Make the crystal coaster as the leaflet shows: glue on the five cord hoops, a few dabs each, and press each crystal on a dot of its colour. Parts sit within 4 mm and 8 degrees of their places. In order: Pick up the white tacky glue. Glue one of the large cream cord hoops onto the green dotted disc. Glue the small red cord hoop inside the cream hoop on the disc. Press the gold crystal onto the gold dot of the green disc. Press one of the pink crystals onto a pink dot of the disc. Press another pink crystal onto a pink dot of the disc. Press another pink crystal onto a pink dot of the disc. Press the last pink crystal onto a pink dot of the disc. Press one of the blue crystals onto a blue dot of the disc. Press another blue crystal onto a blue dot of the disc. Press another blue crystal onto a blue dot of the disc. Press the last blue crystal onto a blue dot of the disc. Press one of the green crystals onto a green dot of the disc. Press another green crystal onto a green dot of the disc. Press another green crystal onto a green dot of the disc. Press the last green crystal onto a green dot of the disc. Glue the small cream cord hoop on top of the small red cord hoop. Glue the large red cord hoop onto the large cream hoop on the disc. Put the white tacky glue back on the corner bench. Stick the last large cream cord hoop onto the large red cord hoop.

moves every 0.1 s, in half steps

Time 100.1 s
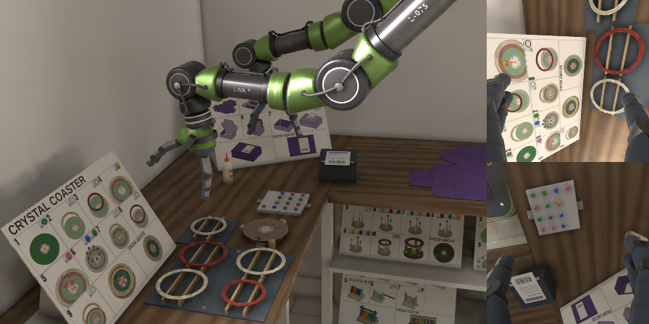C523 R513639646500600500408500538126t500425646i512574647m488574647e573553623 L454633554456588518581548467126t500575645i512426647m488426647e545570517

R506496498 L504498499
R488490510500512513500 L513496494497516503500
R465478528499528530500 L527490487493542504500
R446470547500544546500 L542486480487564506500
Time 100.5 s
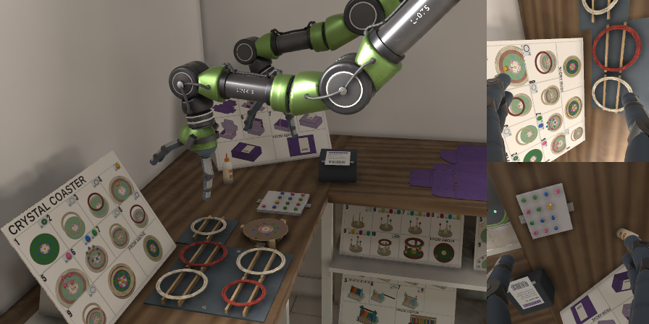C523 R509638648491600500412492546126t500425646i512574647m488574647e575555624 L456632554457588522575548455126t500575645i512426647m488426647e547572516

R435462558498554553500 L550484478485576507500
R437462560495558556500 L553482477485580507500
R443462558493560557500 L555482476485580507500
R457466551490560556500 L559480475483580507500
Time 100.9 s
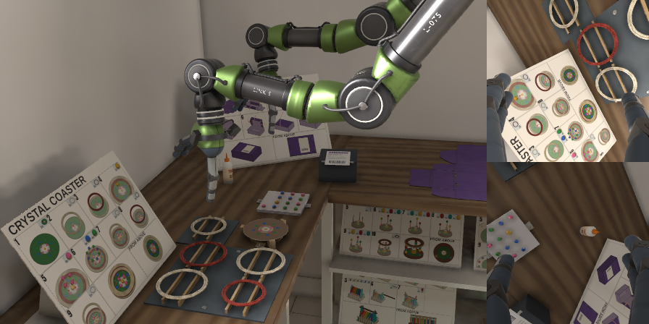C523 R498632657465594505434472569126t500425646i512574647m488574647e583563627 L464630551465588532549546426126t500575645i512426647m488426647e555579513

R470468543488558554500 L565478473483580507500
R481472531488558554500 L571474471483580507500
R492476521488558554500 L574470470481580506500
R498476513488558556500 L580468468481580506500
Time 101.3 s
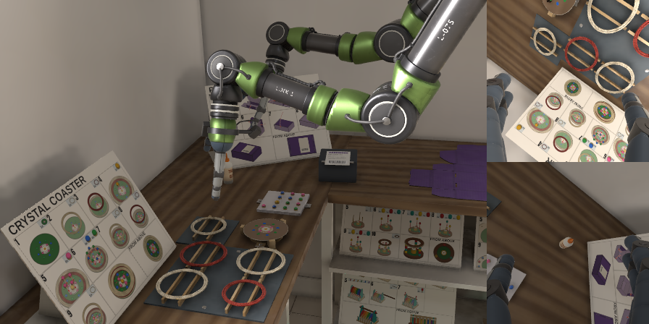C523 R493627664439577517477462590126t500425646i512574647m488574647e595574626 L477625546479591536503538407126t500575645i512426647m488426647e565585509

R502470512488558556500 L582466468479580507500
R500460515488558556500 L586466467479580507500
R498448521488558556500 L588464466477580505500
R499434530488558556500 L589462463477580505500
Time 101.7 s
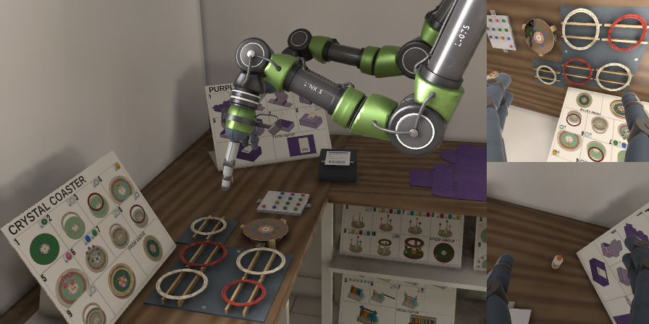C523 R492621667427560533515467593126t500425646i512574647m488574647e609584619 L489620541490594533464527411126t500575645i512426647m488426647e577590505

R501422537488558556500 L591462463477580505500
R502432533491546545500 L591460463477578505500
R504456520494528527500 L591460463475578506500
L590460465475578506500
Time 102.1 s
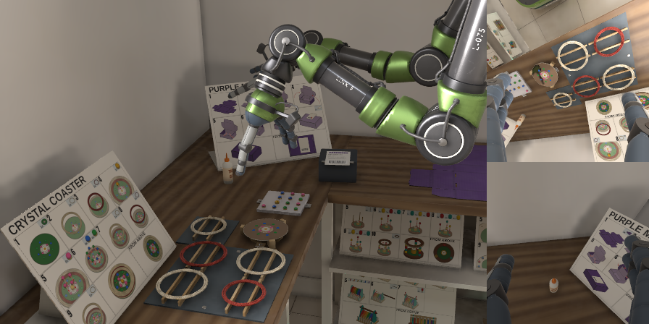C523 R492610673425542551548481586126t500425646i512574647m488574647e615588614 L506613534500598520423513437126t500575645i512426647m488426647e589594500

L588462466473578507500
R502500499501500502500 L584462467473578507500
L581462470473578507500
L564468478478562505500
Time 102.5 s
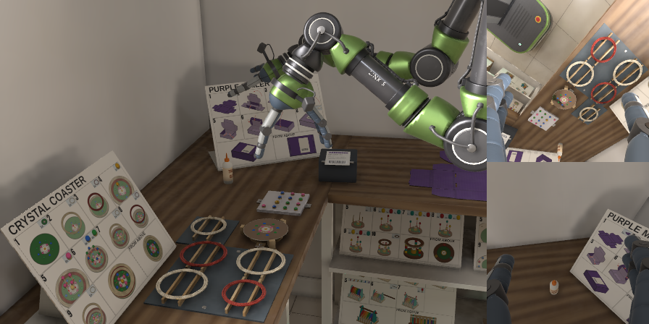C523 R492610673425542552549481585126t500425646i512574647m488574647e616588614 L520607529501600504403502476126t500575645i512426647m488426647e600595495

L539480485488538502500
hold
hold
hold
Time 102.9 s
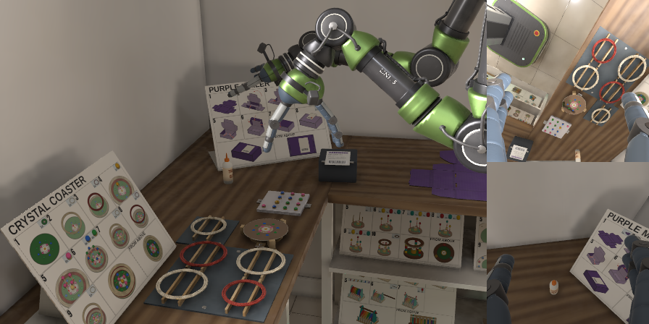C523 R492610673425542552549481585126t500425646i512574647m488574647e616588614 L524605527501600500401501487126t500575645i512426647m488426647e604595493

hold
hold
hold
R503496497 L504498499
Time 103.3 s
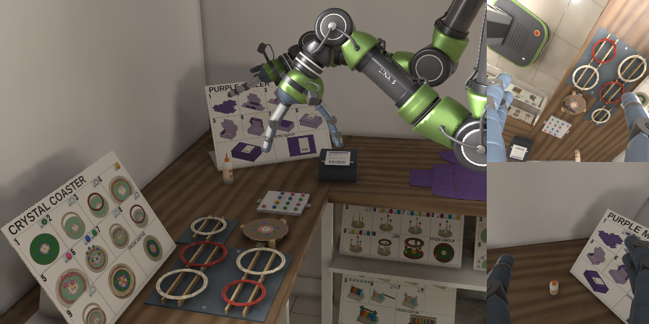C523 R492610673425542552549481585126t500425646i512574647m488574647e616588614 L523605527501600500401501487126t500575645i512426647m488426647e604595493

R503496497 L506498498
R503496497
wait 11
L501500497
R502504499 L501504497
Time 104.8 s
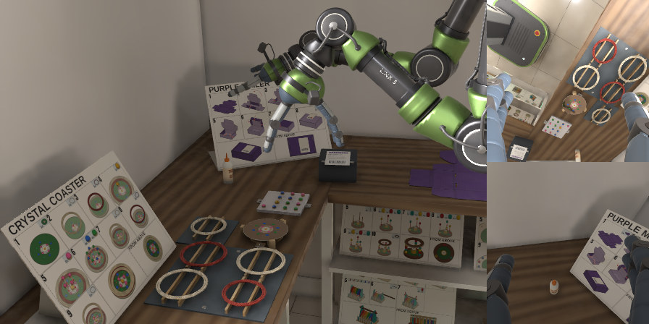C523 R492609673425542552548481585126t500425646i512574647m488574647e616588614 L524605527501600500401501487126t500575645i512426647m488426647e604595493

R502512499e498514501 L501514497e498516501
R502526499e498528501 L502528499e498530501
R501540497e498544501 L502542499e496544501
R501550497e498550501 L502552499e500550500
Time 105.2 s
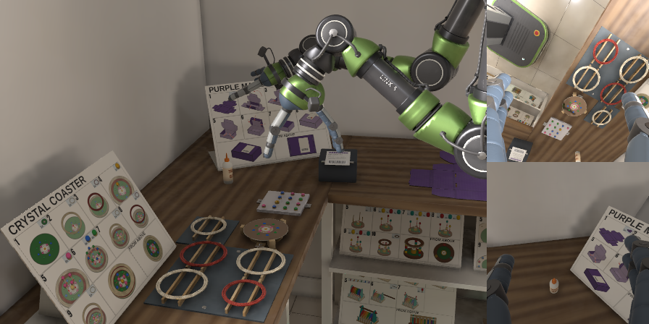C523 R492612673425542552549481585126t500425646i512574647m488574647e616592614 L524608527501600500401501487126t500575645i512426647m488426647e604599493

R501562497e498552501 L502562499e504554499
R502562499e498554501 L502562499e503554497
R502558499e498554501 L501558497e502554499
R502552499e498552501 L501554497e500554500
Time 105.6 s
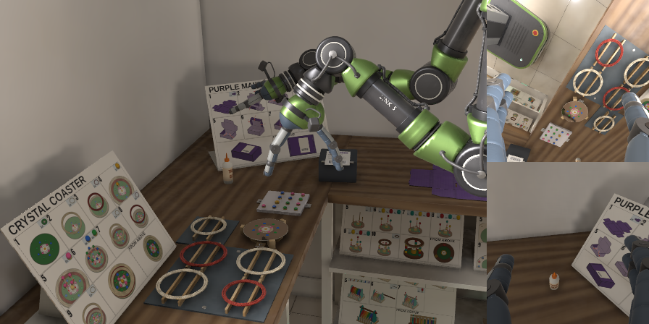C523 R492623673425542552549481585126t500425646i512574647m488574647e616601614 L524618527501600500401501487126t500575645i512426647m488426647e605608492

R502552499e498552501 L501554497e500554500
R502550499e498552501 L502550499e498554501
R502550499e498552501 L502552499e498554501
R501548497e498552501 L502548499e496554501
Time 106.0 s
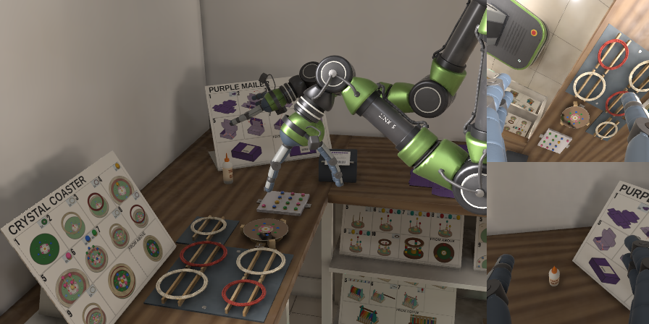C523 R492632673425542552549481585126t500425646i512574647m488574647e616610614 L524628527501600500401501487126t500575645i512426647m488426647e605617492

R501550497e498552501 L502552499e498554501
R501550497e498552501 L502550499e498554501
R502552499e498552501 L502552499e498554501
R502552499e498552501 L501552497e498554501
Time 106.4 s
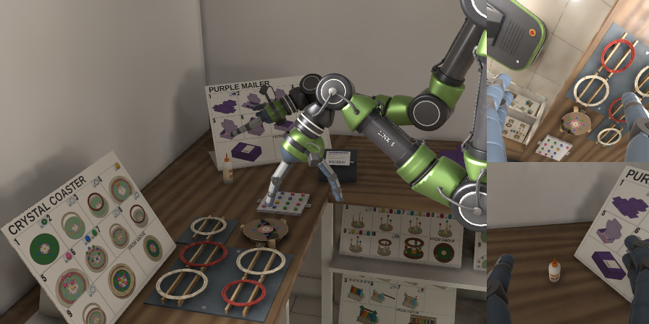C523 R492641673425542552548481585126t500425646i512574647m488574647e616619614 L524637527501600500401501487126t500575645i512426647m488426647e605626492

R502550499e498552501 L501552497e498554501
R502552499e498552501 L501552497e498554501
R502552499e498552501 L502552499e498554501
R502550499e498552501 L502552499e498554501
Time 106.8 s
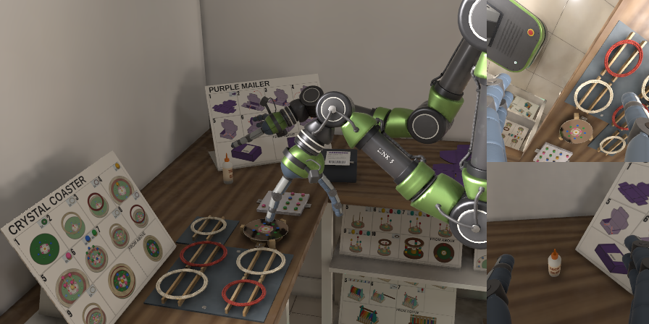C523 R492649673425542552548481585126t500425646i512574647m488574647e616628614 L524645527501600500401501487126t500575645i512426647m488426647e605635492

R502550499e498552501 L502552499e498554501
R501550497e498552501 L502550499e498554501
R501544497e498552501 L502544499e495554504
R501534497e498550501 L502536499e491550505
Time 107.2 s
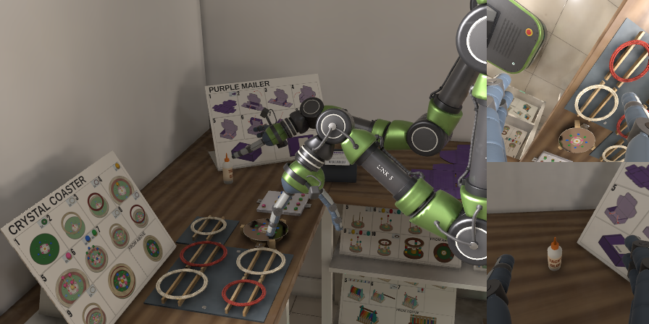C523 R492658673425542552549481585126t500425646i512574647m488574647e616637614 L524654527501600500401501487126t500575645i512426647m488426647e605643492

R502522499e498534501 L502522499e493536504
R502510499
hold
hold
hold
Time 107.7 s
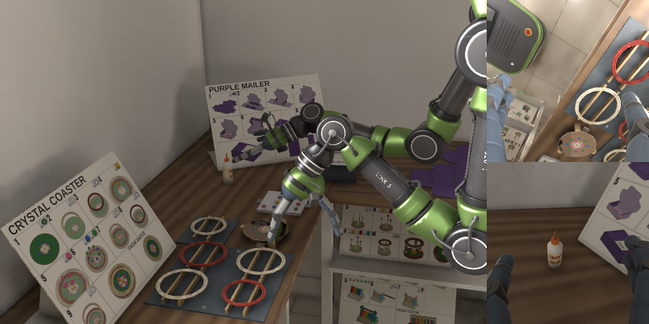C523 R492662673425541552548481585126t500425646i512574647m488574647e616641614 L524658527501600500401501487126t500575645i512426647m488426647e604648493

B507502500
B519507500
L497502499 B532512500
B542515500
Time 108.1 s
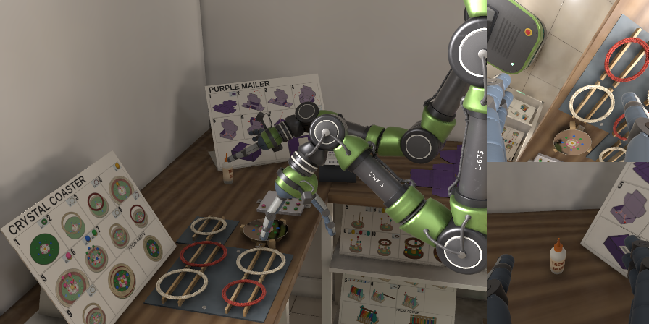C523 R489661673425541552549482585126t500425646i512574647m488574647e608641614 L520657528500600500401501487126t500575645i512426647m488426647e596648493

B547517500
B546516500
B539514500
B528510500
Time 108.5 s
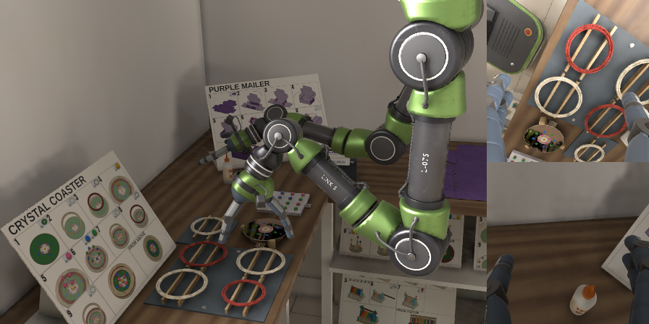C523 R464663675425542552548481585126t500425646i512574647m488574647e588641615 L495658528502600500401502487126t500575645i512426647m488426647e577648494

B513505499
hold
hold
L504498501
